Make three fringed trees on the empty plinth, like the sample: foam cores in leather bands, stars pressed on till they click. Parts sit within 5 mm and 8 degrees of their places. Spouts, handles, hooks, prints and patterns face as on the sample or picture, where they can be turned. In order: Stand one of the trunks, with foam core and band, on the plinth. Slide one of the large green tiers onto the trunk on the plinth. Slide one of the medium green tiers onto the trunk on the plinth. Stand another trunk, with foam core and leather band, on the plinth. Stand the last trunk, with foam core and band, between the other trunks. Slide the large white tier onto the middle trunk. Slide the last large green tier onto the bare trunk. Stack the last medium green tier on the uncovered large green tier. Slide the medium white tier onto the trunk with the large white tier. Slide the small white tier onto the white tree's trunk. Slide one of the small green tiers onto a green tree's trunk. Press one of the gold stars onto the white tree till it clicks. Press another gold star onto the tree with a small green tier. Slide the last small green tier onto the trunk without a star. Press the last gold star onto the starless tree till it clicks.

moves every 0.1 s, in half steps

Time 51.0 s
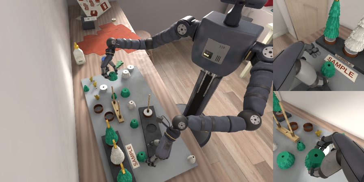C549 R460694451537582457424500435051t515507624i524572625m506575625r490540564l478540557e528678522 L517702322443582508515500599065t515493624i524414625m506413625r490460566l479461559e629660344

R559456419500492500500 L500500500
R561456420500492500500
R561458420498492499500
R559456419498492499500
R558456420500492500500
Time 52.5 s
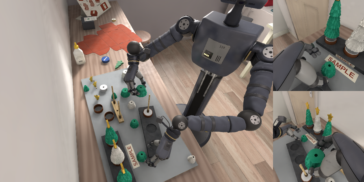C549 R506661389545582465438500422050t515508625i524572625m506575625r490540564l478540557e514675484 L517703321443582508514500599065t515493624i524414625m506413625r490460566l479461559e628660344

hold
Rt501503500
R499500502
R504500501 L497502500t500496500i500504500m501504500
R533504502 L482518503t500495500i500505500m501505500
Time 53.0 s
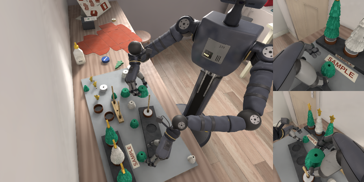C549 R508660388545582465438500421050t516508625i524572625m506575625r490540564l478540557e514675482 L516703322443582508514500599063t515492624i524414625m506414625r490460566l479461559e628660344

R558508503 L468534507t500495500i500505500m500505500
R551510502 L467540508t500495500i500505500m500505500
R527510502 L475536505t500496500i500505500m500505500
R510514501 L485526503t500496500i500505500m500505500
R503520500 L494516500t500496500i500505500m500505500
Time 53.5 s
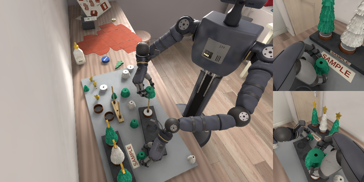C549 R517663388545582464438500421050t516508624i524572625m506575625r490540564l478540557e517679484 L509711323443582508515500599048t515485624i524423625m506422625r490460566l479461559e620663350

R501514498 L497508500t500496500i500505500m500505500
L500502500t499496500i500505500m500505500
Lt499496500i500505500m500505500
Lt500501500i500505500m500500499
Li500505500m500499500
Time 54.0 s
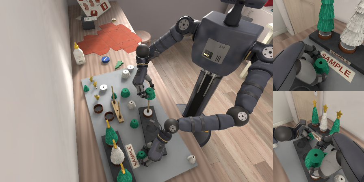C549 R517665388545582465438500421050t516508624i524572625m506574625r490540564l478540557e517679484 L509712323443582508514500599039t515483625i524430625m506427626r490460566l479461559e620663351

Lt500498500i500501500m500502500
Lt500495500m500503500r500500499l500499499
Lr500500498
R500504500
R500530500 Lr500500498l500500499
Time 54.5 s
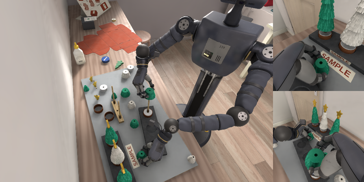C549 R517666388545582464438500421050t516508624i524572625m506574625r490540564l478540557e518680484 L509712323443582508514500599038t515482625i524430626m506428626r490460565l479461558e620663351

R501558498
R501576498
R501582496
R503584497
R503582497
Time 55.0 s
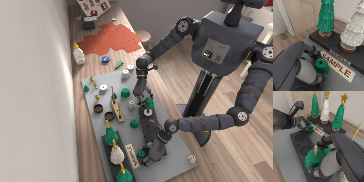C549 R518686387545582465438500421050t516508624i524572625m506574625r490540564l478540557e525686491 L509712323443582508514500599038t515482625i524430626m506428626r490460564l478461558e620663351

R501572498
R501556498
R500532500
hold
R500500500
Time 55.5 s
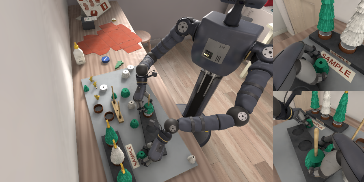C549 R518696387545582465438500421050t516508624i524572625m506574625r490540564l478540557e530690495 L509712323443582508514500599037t515482625i524430626m506428626r490460564l478461558e620663351

Rt499502500
hold
hold
R500504500t500501500 L502476504e503486487
R500508500t501500500i500501500m500499500 L504448511500502500500
Rt501498500i500502500m500502500 L511432533500506500500
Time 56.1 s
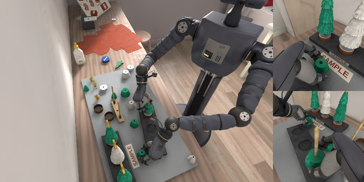C549 R517697387545582465438500421050t515508624i524572625m506574625r490540564l478540557e530690495 L509707324443582508515500599037t515481625i524430626m506428626r490460564l478461558e621661348

R500498500t501497500i500503500m500503500 L516430558500508500500
R496490505t500496500i500504500m500505500 L520430572500510500500
R488478511t500493500i500512500m500512500r500500501l500500501 L520432578500510500500e517484483
R476458519t499497500i500513500 L522436579500510500500e512480484
R462440526502500504500t499501500r500500502 L520436581500512500500
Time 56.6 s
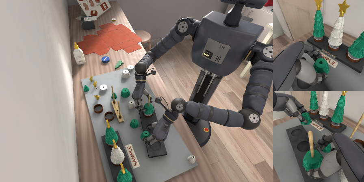C549 R515693389545582464438500421068t516502625i524583625m506585625r490540565l478540558e528688496 L514689342444582512523501597037t515481625i524430626m506428626r490460564l478461558e626657343

R441436531508500512500t499504500l501500501 L522438579501512498500
R426440531514500517500 L520436578501512498500
R416448530519500524500t500502500 L520436578500512500500
R411454529521500528500 L520436581500512500500e484476497
R410458528522502530500l500499501 L522436579501510498500e479474500
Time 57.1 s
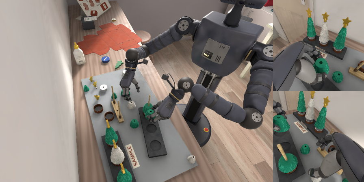C549 R495678397529593476438499421067t515505624i524587625m506588625r490540566l479540559e514675495 L520672363445582518533501594037t515481625i524430626m506428626r490460564l478461558e625653342

R410458528522502530500 L521438576501510498500e476474503
R410460528521500531500 L516446567500510500500
R413462528521500531500 L512460550500508500500
R425466523519500527500 L508478528
R443474517514500520500
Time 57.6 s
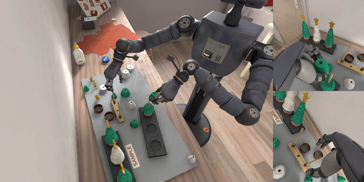C549 R471668406503600494438498421067t515506624i524587625m506588625r490540566l479539560e505662493 L525660379447582522539500592037t515481625i524430626m506428626r490460564l478461558e619648343

R468486510508500512500 L500500500
hold
hold
hold
hold
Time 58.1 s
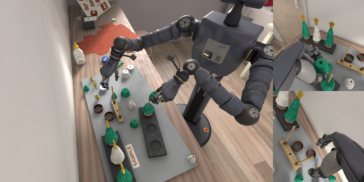C549 R466666407498600498438497421067t515506624i524587625m506588625r490540566l479539560e504660492 L524660379447582522539500592037t515481625i524430626m506428626r490460564l478461558e619648344

hold
R501500498
hold
R503500500
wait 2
R498546499t500504500i500495500m500496500 L485502527
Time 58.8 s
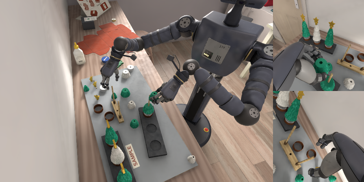C549 R467669407498600498438497421066t515506624i524587625m506587625r490540566l479539560e505661493 L524660380447582522539500592037t515481625i524430626m506428626r490460564l478461558e617649345

R497590500i500494500m500495500 L473506550
R497608503t500505500 L475510547
R497596503t500504500i500495500m500495500 L486512525
R501570498500500500500t500504500i500495500m500495500 L498516506e499502502
R504542495t500504500i500495500m500495500 L504518498
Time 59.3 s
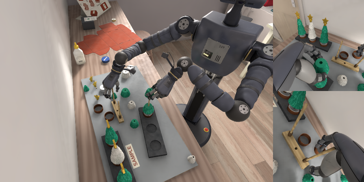C549 R466691407499600498438498421052t515512624i524578625m506580625r490540566l479539560e510668497 L520664387447582522539500592037t515481625i524430626m506428626r490460564l478461558e613650349

R501518498t500504500i500495500m500495500 L503512497
Rt500504500i500495500m500495500 L500504500
Rt500504500i500495500m500495500
Rt500504500i500495500m501495500
Rt500504500i500495500m501495500
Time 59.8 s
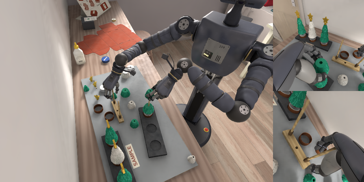C549 R466692407498600498438498421039t515518624i524571625m506572625r490540566l479539560e510669498 L520665387447582522539500592037t515481625i524430626m506428626r490460564l478461558e613650348

Rt500505500i500495500m500495500
Rt500505500i500495500m500495500
Rt500505500i500495500m500495500
Rt500505500i500495500m500495500
Rt500505500i500495500m500495500
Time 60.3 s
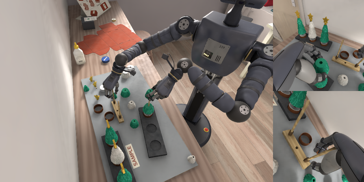C549 R466692407498600498438497421024t515525625i524563625m506564625r490540566l479539560e510669498 L520665387447582522539500592037t515481625i524430626m506428626r490460564l478461558e613650348

Rt500505500i500495500m500495500
Rt500505500i500495500m500495500
Rt500505500i500495500m500495500
Rt500505500i500495500m500495500
Rt500505500i499495500m500495500
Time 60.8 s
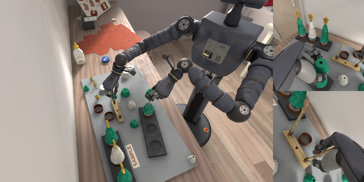C549 R466692407498600498438497421007t515533625i524555626m506556626r490540566l479539560e510669498 L520665387447582522539500592037t515481625i524430626m506428626r490460564l478461558e613650348

Rt500505500i499494500m500494500
Rt500506500m500494500
Rt499506500
Rt500503499i500498499m500499499
Ri500498499r500500499l500501499
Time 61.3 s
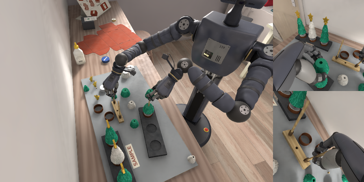C549 R466692407498600498438497421000t515536625i524551626m507552626r490540566l479539560e510669498 L520665387447582522539500592037t515481625i524430626m506428626r490460564l478461558e613650348

Rm500499498r500500498l500501498 L500504500
L500528500
L500554500
L501572498
L501576498e519534503
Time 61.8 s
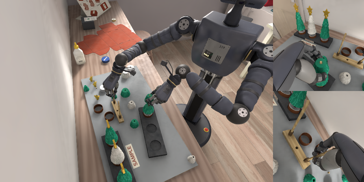C549 R466692407498600498438498421001t515536625i524551625m507552625r490540564l478540558e510669498 L520677387448582522539500592037t515481625i524430626m506428626r490460564l478461558e615656349

L501568498e516528503
L500554500e512522505
L500530500
hold
hold
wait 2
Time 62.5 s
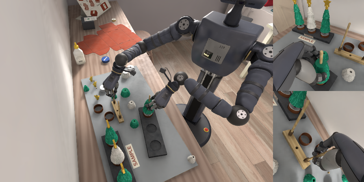C549 R466692407498600498438497421001t515536625i524551625m507552625r490540564l478540558e510669498 L520686387447582522539500592037t515481625i524430626m506428626r490460564l478461558e618660350

R503472500 L500504500t499498500
R499448504 L500508500t500499500m500501500
R485446524 Lt500501500i500499500m500499500
R471460546 L503500500t500502500i500497500m500498500
R458472564 L507490498t500504500i500496500m500496500
